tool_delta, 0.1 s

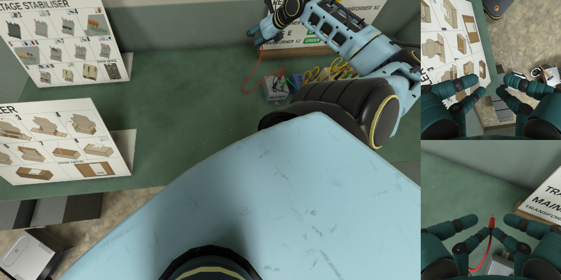R 190 437 618, -26 83 49, 88 -1 47, 33, tips 19 -24 109, 19 24 109, -19 8 128, -19 -9 130. L -515 270 41, 0 100 0, -14 0 -99, 32, tips 19 24 109, 19 -24 109, -19 -17 131, -19 17 131. Base. Head -40 68. Camera 595, 0 93 38, 100 0 0

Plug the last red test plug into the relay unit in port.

R471528476515457473499i500500500m500490495r499510495 L500500500500500500499t500500500i500500500m500501500r500499500 B500500500
